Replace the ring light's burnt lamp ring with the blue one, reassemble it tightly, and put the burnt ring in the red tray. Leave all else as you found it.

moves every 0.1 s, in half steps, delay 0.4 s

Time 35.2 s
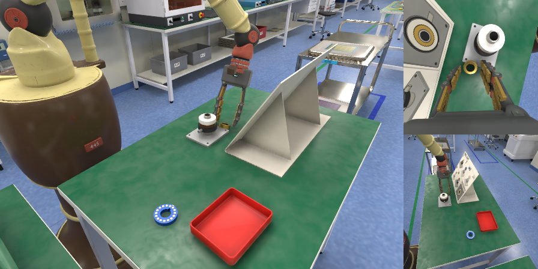C533 R520616446476593471409489539054e465475457

hold
hold
R498496500
hold
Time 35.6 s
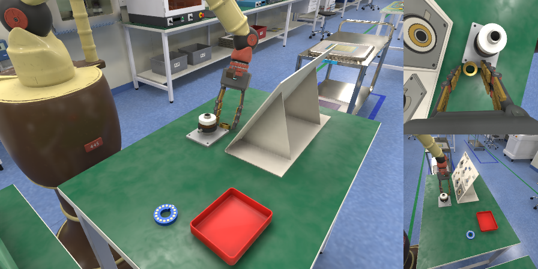C533 R520616446476593471409489539054e465475457

hold
hold
hold
hold
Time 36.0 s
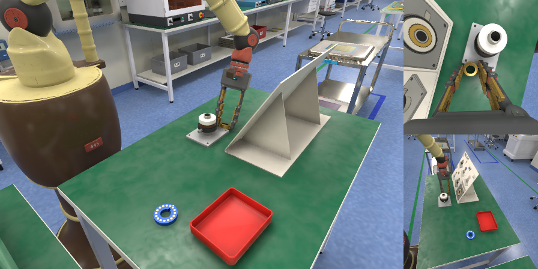C533 R520616446476593471409489539039e465475457

hold
R501484506507492496500
R507472513517484492500
R509472523522480489500
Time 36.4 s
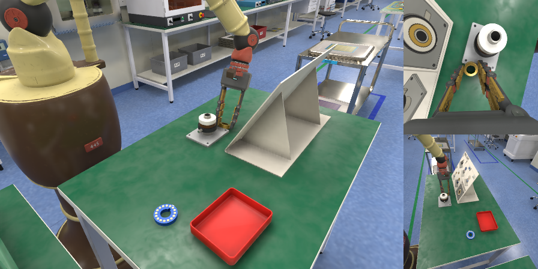C533 R520616446476593471409489539038e465475457

R508482529524476488500
R509492533524474488500
R507502533524474488500
R506512527524474487500
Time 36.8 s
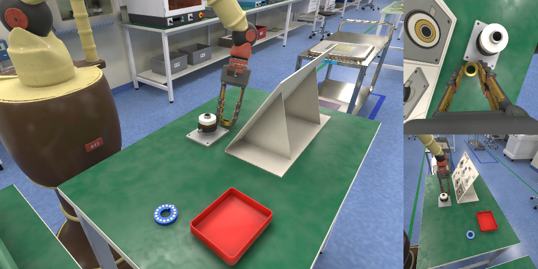C533 R522613448483596478405490529038e461469456

R502520518521476485500
R502520508516482488500
R497520503508490492500
R498510500
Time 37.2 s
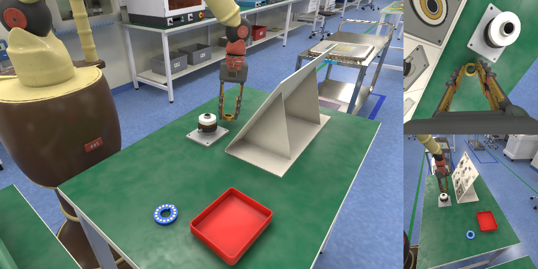C533 R524614455495600493400495509038e458466454

hold
hold
R498498500500500500516
hold
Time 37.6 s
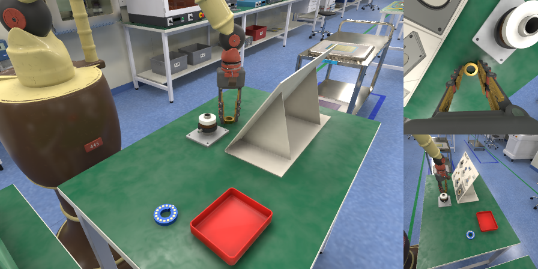C533 R524618456501600500400501500038e458466452

hold
R496498499
hold
hold
R498492500500498500500
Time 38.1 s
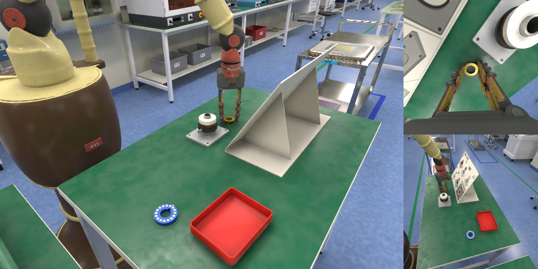C533 R524618456501600500400501500041e458466452

R498472500498494500500
R498448498494486499500
R497436497487478499500
R493438495483472498500
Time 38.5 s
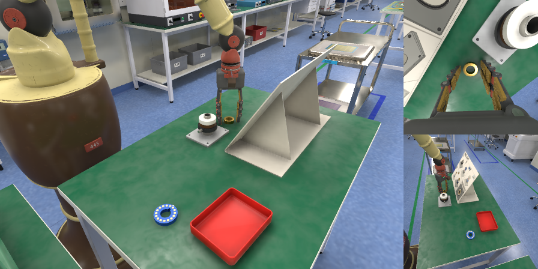C533 R524618456501600500400501500054e458466452

R490442492481468498500
R487444489481466496520
R482448484483466496500
R476452477482468494500
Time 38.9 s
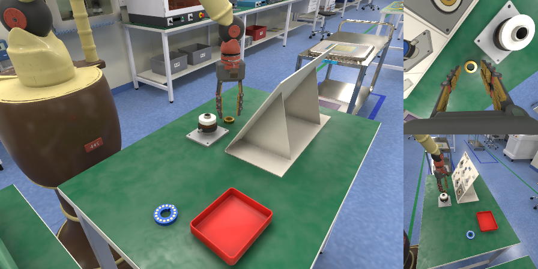C533 R524608456502600494401501487054e452459454

R471458472482468494500
R464466469484468491500
R462478466484468491500
R459484464484468491500
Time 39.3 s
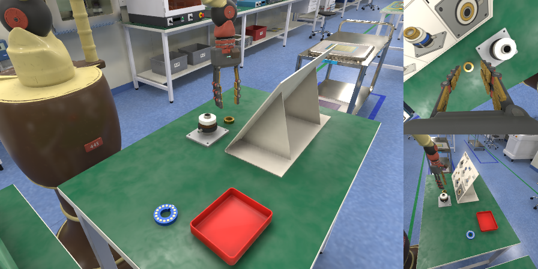C533 R520596452510598480408501461054e444451456

R459490464485468489500
R459494464485468487500
R459502464487468487500
R462512468487468487500
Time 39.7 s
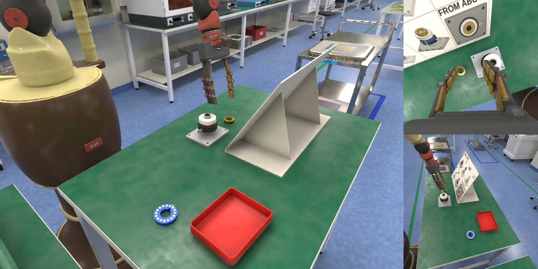C533 R513591445522594473420501440074e433445454

R470528474489468486500
R478538482489470486500
R486540491492478490500
R493532497496486493500
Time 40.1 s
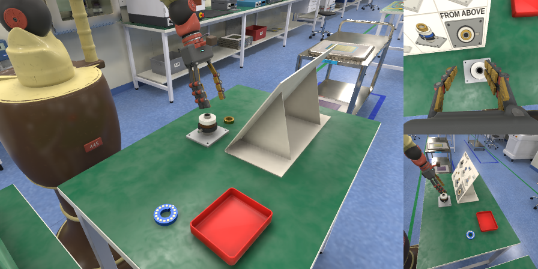C533 R505592437538588471437501422074e420446451

R498518500
R498504498500498498500
hold
hold
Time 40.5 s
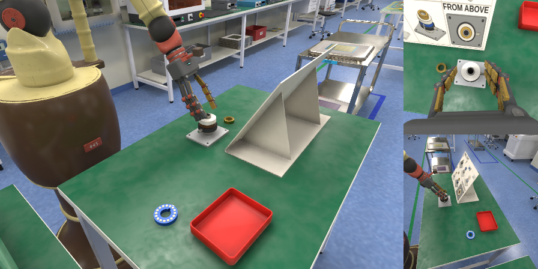C533 R502601435549583474452500412074e410457449

R498496500500500498496
R498496500500500498471
hold
hold
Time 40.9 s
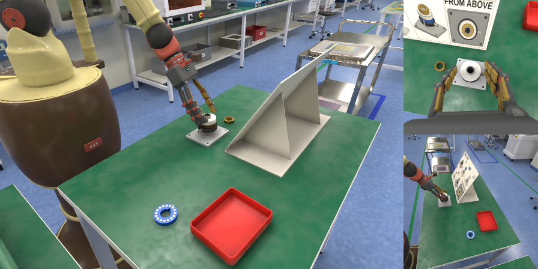C533 R502602435550583474453501412074e409458449

hold
hold
hold
hold
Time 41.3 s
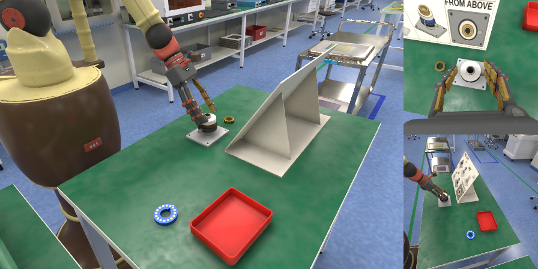C533 R502602435550582474453501412062e409459449

hold
R496496501
R496490501
R498482500
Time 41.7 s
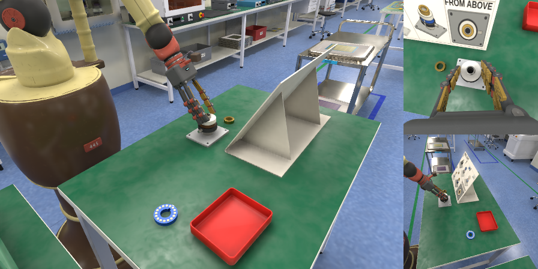C533 R503602435550582474453501412055e409459449

R498476500
R498472498
R498468498
R498468498
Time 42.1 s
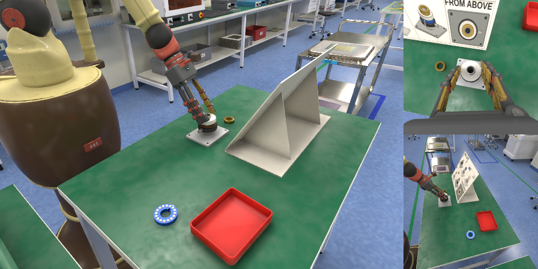C533 R502600435550582474452501412055e408457449

R498478500
hold
hold
hold
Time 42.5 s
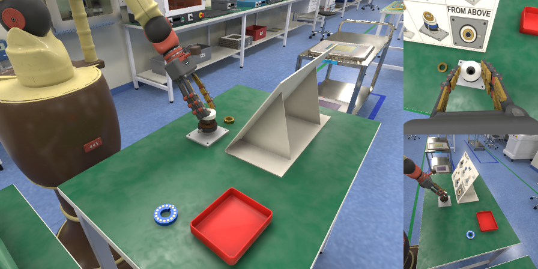C533 R502595435550582474453501412055e407453449

R496496499
R493496485500504500500
R485494458500510500500
R477494433500512500500
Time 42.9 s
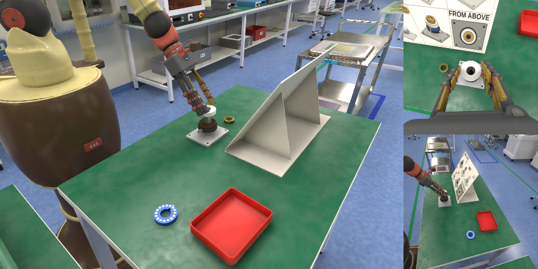C533 R503594435550582474453501412055e407452449

R471496414500514500500
R469506407500516500500
R469518407498516500500
R473536418498516500500
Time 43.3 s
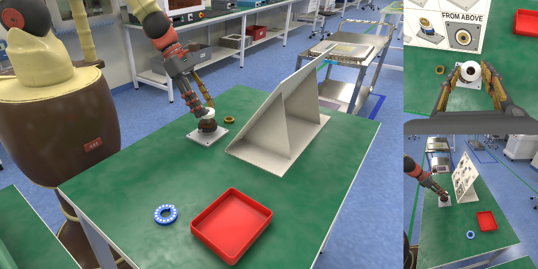C533 R500593425548583471447501415055e406451446

R478558437498514500500
R483574459498514500500
R489576480498516498500e545558490
R492562493498512498500e552540493
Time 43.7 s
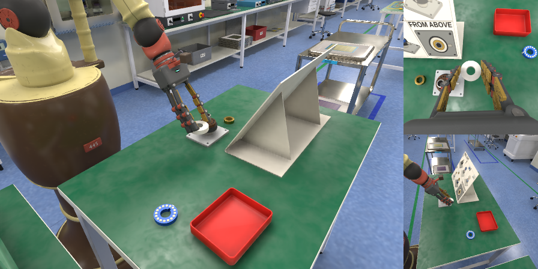C533 R494599406544583466438501422055e404455441

R496540501500506498500e540524495
R497518503e520514498
Re508506498
R496498501
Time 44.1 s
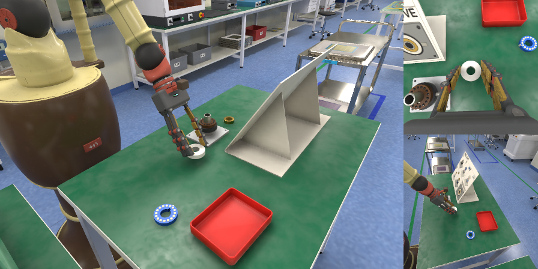C533 R493613402541583462431500427055e412466439

hold
hold
hold
R498498500500500500517
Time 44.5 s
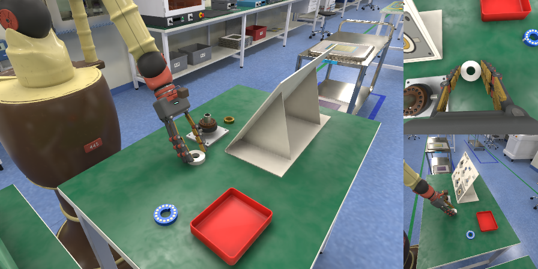C533 R493616402541583461431501428055e414468439

hold
hold
hold
hold
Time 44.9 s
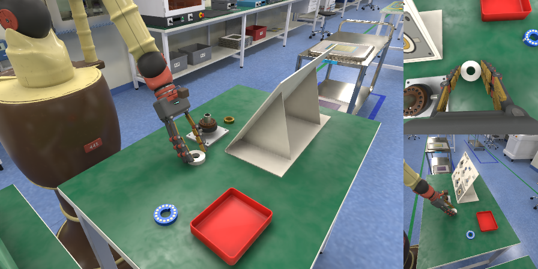C533 R493616402541583461431501428055e414468439

hold
R496492499
R498466500500498500500
R498436502500494502500
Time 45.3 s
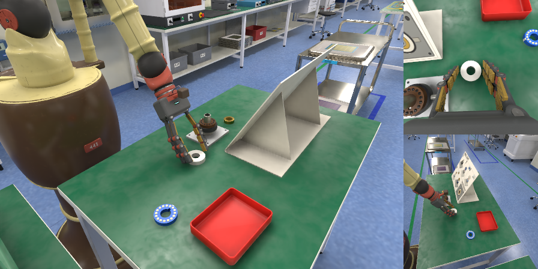C533 R493616402541583461431501428072e414468439

R502412510502492502500
R504408520502488502500
R513414540503488503500
R517430560503488503503
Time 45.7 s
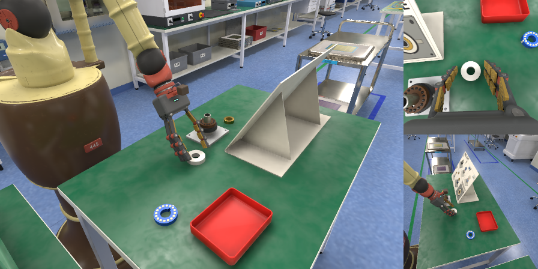C533 R493610403541583462432501427072e412462439

R526456578503486503500
R526480588501486504500
R526504590501486504500
R524524587503486503500
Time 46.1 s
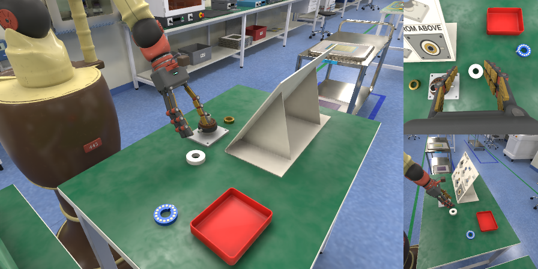C533 R496592413544584468439501420072e410447441

R517546566505486503500
R509560541505486503500
R502552518
R497534507502494500500
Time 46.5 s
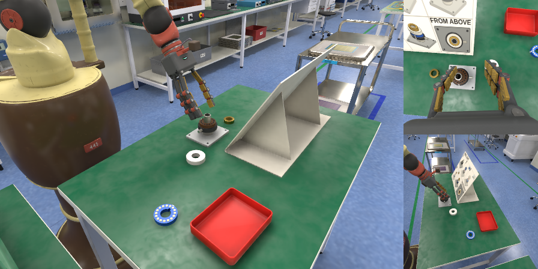C533 R502594431544586473447500415075e416445447

R497514503
hold
hold
hold
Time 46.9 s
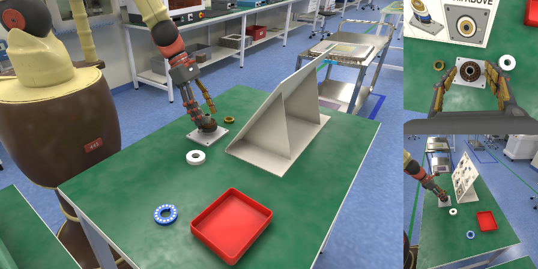C533 R503604435544587476453500412075e420453449

R498500500500500500495
R498502500500500500468
hold
hold
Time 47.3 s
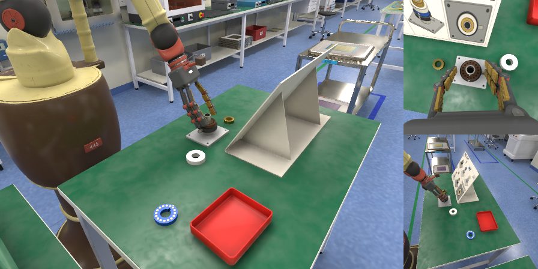C533 R503605435544587477453501412075e420454448

hold
hold
hold
hold
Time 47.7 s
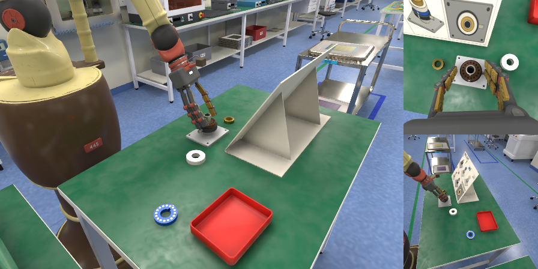C533 R503605435544587477453500412067e420455449

hold
hold
R496488499
R496478499
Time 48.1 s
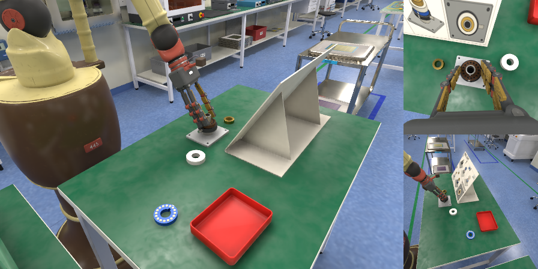C533 R503605435544587477453501412055e420455449

R498468500
R498462500
R498458500
R498458498
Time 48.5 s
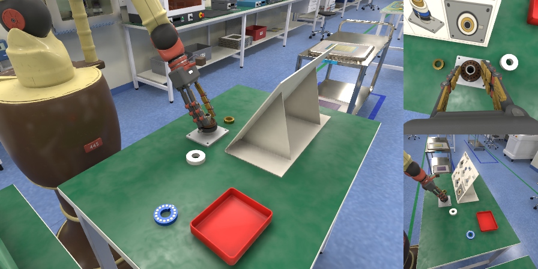C533 R503603435544587477453501412055e419453448

R498472498
hold
hold
R498496500
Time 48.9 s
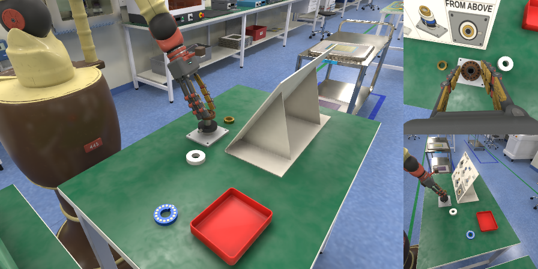C533 R503595435544587477453501412055e418446448

R497494495
R502496465500506500500
R507496429500514500500
R511498403500518500500
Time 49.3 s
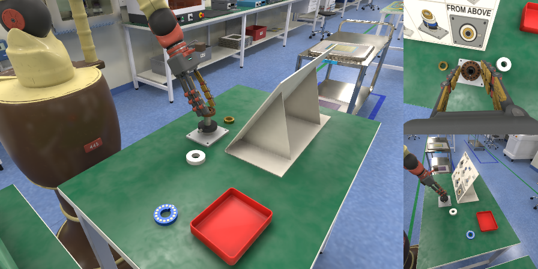C533 R503594435544587477453500412055e418445448

R512498391500518500500
R514496386500518500500
R512496387498516498500
R512496387498516498500
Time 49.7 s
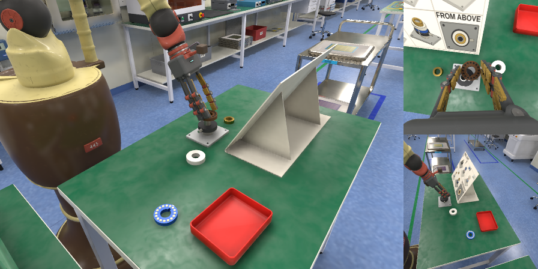C533 R505594422542587474446501416055e421445443

R512496387498518498500
R514494386498518500500
R512496387498518500500
R514496386498518500500
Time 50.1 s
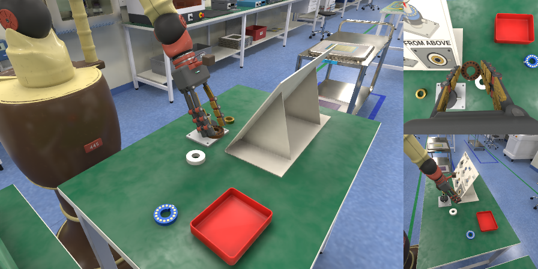C533 R508594395538587469435501424055e426447433

R512496387498516498500
R512496387498516498500
R512498389498518498500
R514506390498518500500
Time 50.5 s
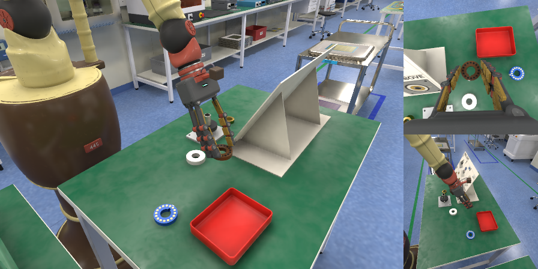C533 R512594374534587465427501432055e434447421

R512520399500518500500
R507540431500516498500
R502550465498516498500
R498532492
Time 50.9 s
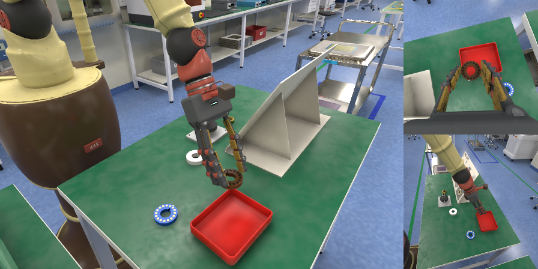C533 R515595350529587461419501441055e440451408

R498506502
hold
hold
R492518500
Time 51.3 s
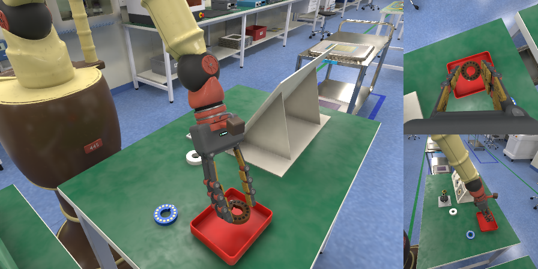C533 R516604340525587458413501450055e446460402

R486536501
R486544503
R494536501
R496526501
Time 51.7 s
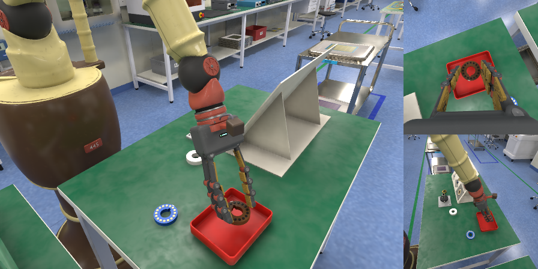C533 R516605340525587458413501450055e446461402

R496516501
hold
hold
hold
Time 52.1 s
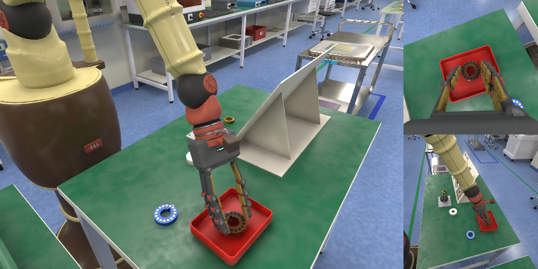C533 R515614340525587458414501450055e447467401

hold
R498498500500500500515
R496498501500500500510
hold
hold
